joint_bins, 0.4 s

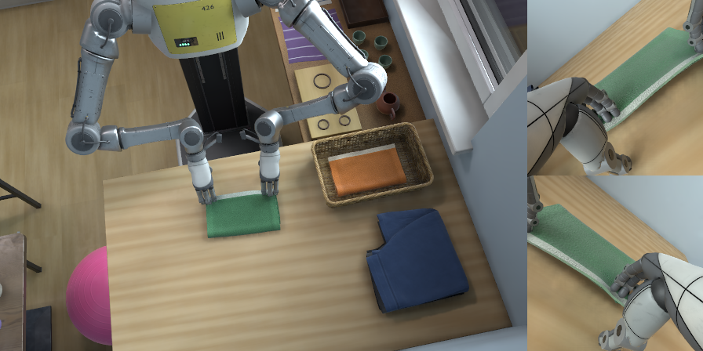R joints 35 37 -87 119 -5 -85 99, 467 -73 25, 6 2 -100, 100 -1 6, 62, tips 12 12 134, 25 90 135, 6 90 136, -12 90 131. L joints 55 48 -111 120 -5 -70 117, 477 124 21, 5 -4 -100, -99 11 -6, 61, tips 12 -12 134, 25 -89 136, 6 -89 135, -11 -90 131. Torso joints 822. Base. Camera 1072 62 1534, -38 4 -92, 18 98 -4

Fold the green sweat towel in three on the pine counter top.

128 128 129 130 129 126 127 151 128 128 128 128 128 129 128 128 128 128 128 128 129 129 129 131 129 126 127 152 128 128 128 128 128 127 128 128 128 128 128 128 128 128 128 128
